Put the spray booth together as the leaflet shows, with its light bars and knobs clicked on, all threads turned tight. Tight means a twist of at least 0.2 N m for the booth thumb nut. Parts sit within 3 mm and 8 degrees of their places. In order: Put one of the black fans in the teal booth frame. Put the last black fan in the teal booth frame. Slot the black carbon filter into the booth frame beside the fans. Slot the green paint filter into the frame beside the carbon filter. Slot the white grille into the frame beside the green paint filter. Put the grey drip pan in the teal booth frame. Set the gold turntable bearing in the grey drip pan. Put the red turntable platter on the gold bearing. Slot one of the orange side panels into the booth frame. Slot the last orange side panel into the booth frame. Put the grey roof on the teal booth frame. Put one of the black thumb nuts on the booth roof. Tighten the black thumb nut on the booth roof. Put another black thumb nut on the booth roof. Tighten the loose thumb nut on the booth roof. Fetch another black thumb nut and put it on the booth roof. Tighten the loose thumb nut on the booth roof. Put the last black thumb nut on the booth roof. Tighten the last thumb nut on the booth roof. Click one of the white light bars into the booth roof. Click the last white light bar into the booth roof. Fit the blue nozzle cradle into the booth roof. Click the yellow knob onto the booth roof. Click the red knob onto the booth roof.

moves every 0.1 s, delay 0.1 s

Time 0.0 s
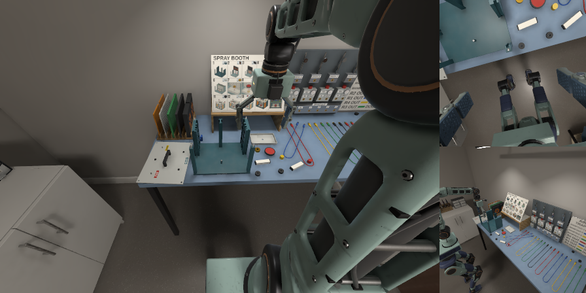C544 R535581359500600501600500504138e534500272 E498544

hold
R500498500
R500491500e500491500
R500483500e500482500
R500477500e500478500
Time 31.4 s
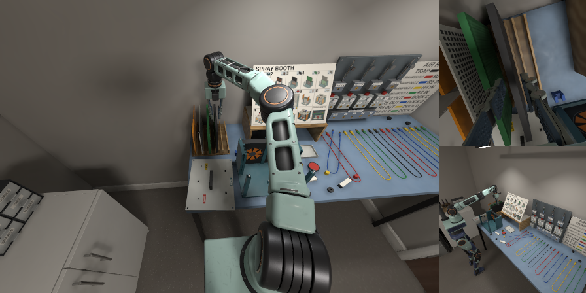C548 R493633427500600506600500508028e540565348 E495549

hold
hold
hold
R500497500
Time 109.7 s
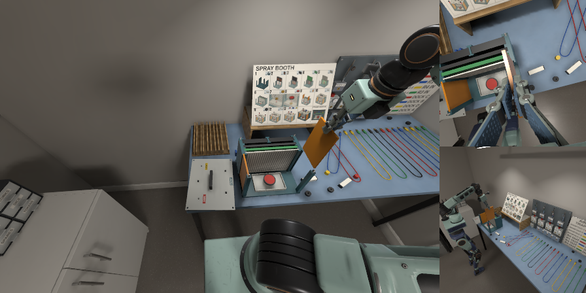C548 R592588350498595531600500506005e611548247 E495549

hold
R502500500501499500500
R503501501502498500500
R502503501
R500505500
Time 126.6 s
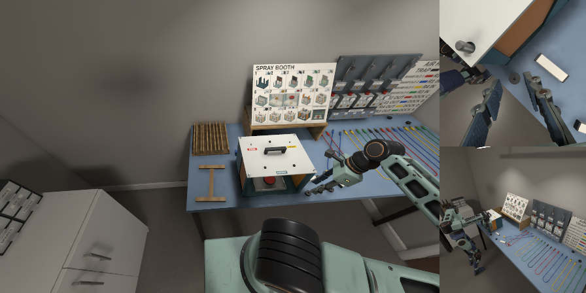C548 R606659334478597510544500590041e619587239 E495549

R500507500
hold
hold
hold
hold
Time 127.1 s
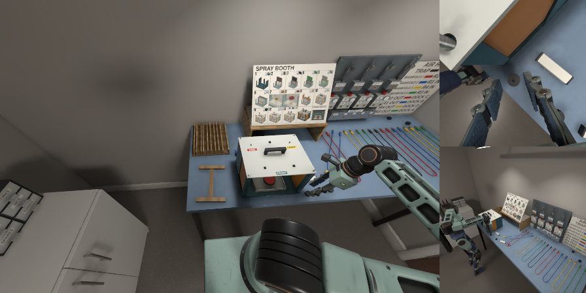C548 R606663334478597510544500590041e619589239 E495549

R501510500
R501521500
R501524500e499516499
R500521500e499515498
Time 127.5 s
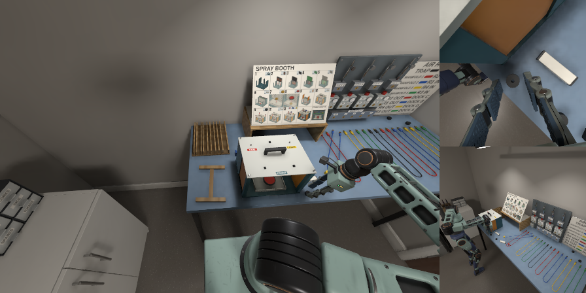C548 R606669334478597510544500590041e619591239 E495549

R500512500e500506501
hold
R500499500
hold
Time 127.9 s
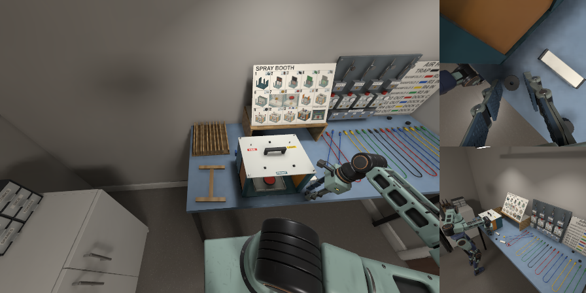C548 R606673334478597510544500590041e619594239 E495549

R500500500500500500460
R500500500
hold
hold
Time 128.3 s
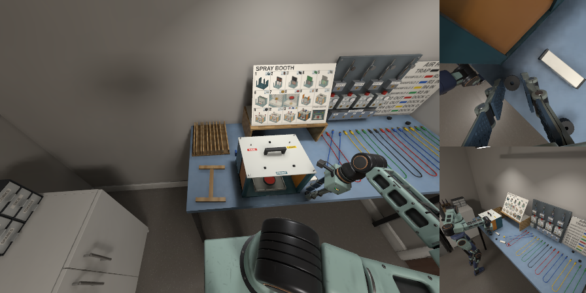C548 R606673334478597510544500590026e619594239 E495549

hold
hold
R500496500
R501477500
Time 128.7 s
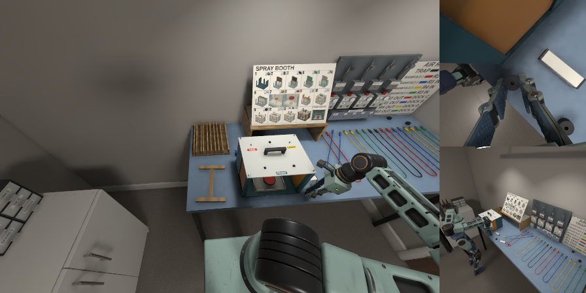C548 R606673334478597510544500590023e619594239 E495549

R501456500e501477498
R500447499
R499447499e499474499
R500446500e499477500
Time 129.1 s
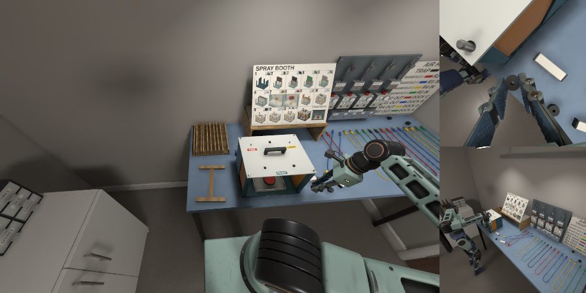C548 R606654334479597511544499590023e619585238 E495549

R500446500e498475502
R500446500e497472503
R499446501e496472503
R498447503500498501500e497474508
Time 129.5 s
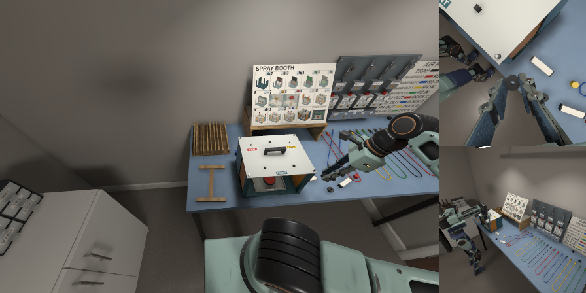C548 R606630334479597511544499590023e618574238 E495549

R493449506500494501500e498476514
R481460514500484500500e501482527
R470473523500475500500e504489542
R461488529499469500500
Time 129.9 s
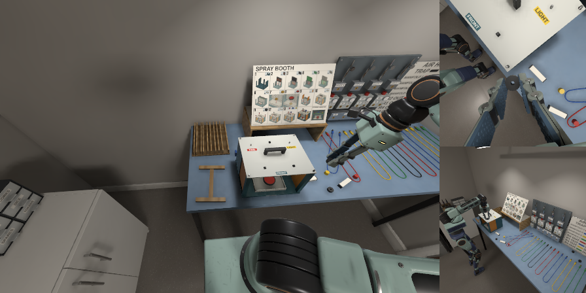C548 R600611338477597507528499596023e617564245 E495549

R456498530500465500500e499488553
R454503529500463500500e495488553
R455502527501463501500e491488552
R455502527501462501500e488489553
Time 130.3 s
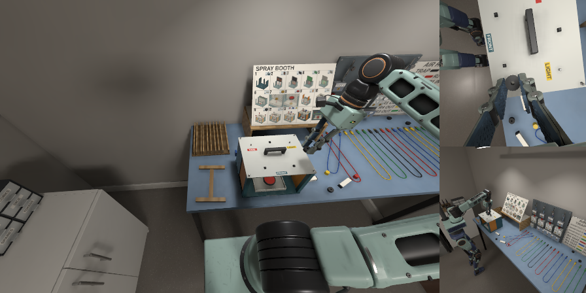C548 R581609351477597493475501597023e617559268 E495549

R455502526501463500500e483487553
R454503525501463500500e479489552
R455502525501463500500e473487551
R456502526501463500500e469488550
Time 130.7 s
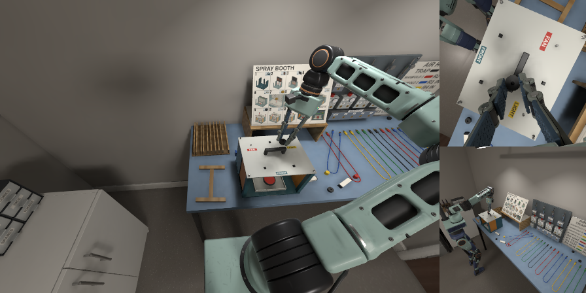C548 R561610362484597482426500567023e609554292 E495549

R455502527501463501500e464486548
R455503526501463501500e460487545
R455502526501462500500e457490542
R454502526501462500500
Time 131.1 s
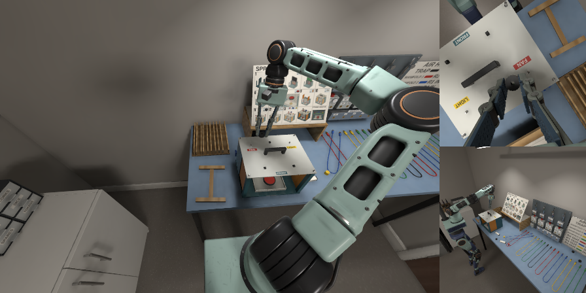C548 R541611373496597475401500516023e593548313 E495549

R457504525501464500500
R468513519501473500500
R481519511501484501500
R492514505501493501500
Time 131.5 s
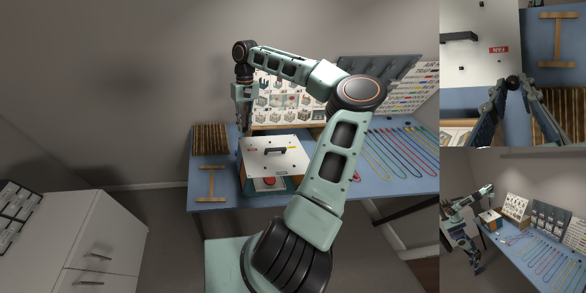C548 R525615382508597476405501470023e576550330 E495549

hold
hold
hold
hold
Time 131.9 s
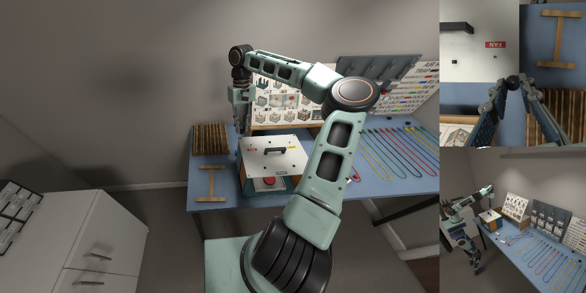C548 R524617383508597478406500466023e575552332 E495549

R500508500
R500514499
R500513499
R500508500
